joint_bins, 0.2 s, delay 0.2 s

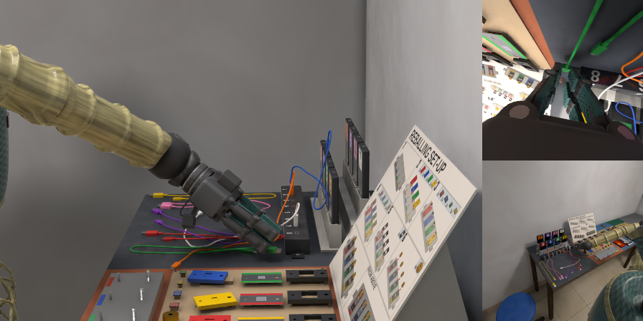R joints 154 75 2 128 -155 -62 -75, 652 -556 49, 68 -41 -61, 52 86 0, 15. Torso joints 565. Base. Camera 283 -1889 521, 23 94 -23, 97 -24 -3

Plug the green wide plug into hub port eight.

119 113 143 120 165 119 139 0 128 128 128 128
